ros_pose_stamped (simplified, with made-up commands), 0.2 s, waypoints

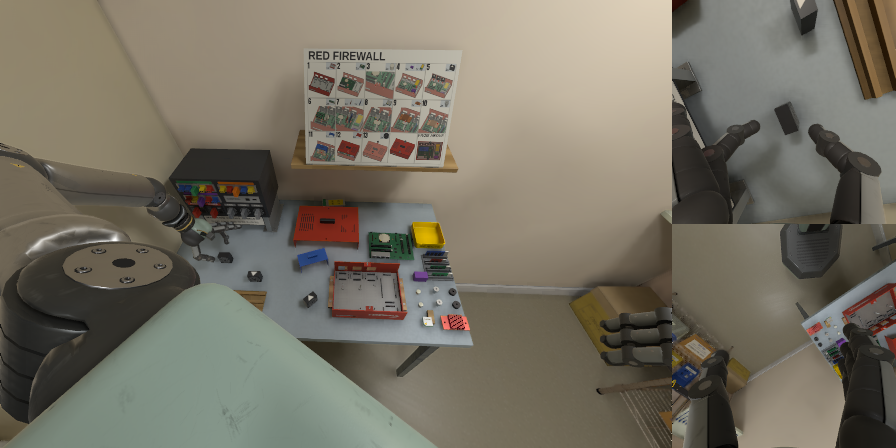R 384 -270 1329, 0 0 -100, 0 100 0, 126, tips 0 -75 145, 23 74 147, 0 74 147, -23 74 147. L 292 663 935, 20 -22 -95, -98 -9 -19, 56, tips 0 38 145, 23 -102 129, 0 -36 147, -23 -102 130. Base. Camera 117 45 1655, 53 36 -76, 56 -83 0
right_pose: {position: {x: 0.3837, y: -0.2702, z: 1.3292}, orientation: {x: 0.000, y: -1.000, z: 0.000, w: 0.002}}
right_gripper: {position: 0.1261}
right_thumb: {thumb_x: 0.0000, thumb_y: -0.0753, thumb_z: 0.1451}
right_index: {index_x: 0.0230, index_y: 0.0736, index_z: 0.1467}
right_middle: {middle_x: 0.0000, middle_y: 0.0736, middle_z: 0.1467}
right_ring: {ring_x: -0.0230, ring_y: 0.0736, ring_z: 0.1467}
left_pose: {position: {x: 0.2922, y: 0.6626, z: 0.9353}, orientation: {x: 0.722, y: -0.675, z: 0.151, w: 0.012}}
left_gripper: {position: 0.0562}
left_thumb: {thumb_x: 0.0000, thumb_y: 0.0382, thumb_z: 0.1446}
left_index: {index_x: 0.0230, index_y: -0.1024, index_z: 0.1293}
left_middle: {middle_x: 0.0000, middle_y: -0.0358, middle_z: 0.1468}
left_ring: {ring_x: -0.0230, ring_y: -0.1021, ring_z: 0.1295}
base: {forward: 0.0000, left: 0.0000, turn_left: 0.000}

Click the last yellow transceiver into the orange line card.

right_pose: {position: {x: 0.3836, y: -0.2704, z: 1.3292}, orientation: {x: 0.000, y: -1.000, z: 0.000, w: 0.002}}
left_pose: {position: {x: 0.2919, y: 0.6632, z: 0.9341}, orientation: {x: 0.763, y: -0.621, z: 0.176, w: 0.049}}
left_gripper: {position: 0.0570}
left_thumb: {thumb_x: 0.0000, thumb_y: 0.0380, thumb_z: 0.1447}
left_index: {index_x: 0.0230, index_y: -0.1029, index_z: 0.1296}
left_middle: {middle_x: 0.0000, middle_y: -0.0356, middle_z: 0.1468}
left_ring: {ring_x: -0.0230, ring_y: -0.1015, ring_z: 0.1297}
base: {forward: 0.0000, left: 0.0001, turn_left: 0.000}
